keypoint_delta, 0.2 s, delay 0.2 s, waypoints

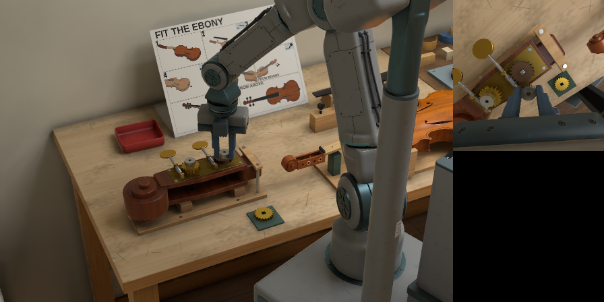R -34 1026 1453, 0 100 2, 99 1 -17, 25. Base. Camera 1173, -2 57 82, 100 3 0

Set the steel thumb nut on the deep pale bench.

R504521469528500501474500495 B501500500
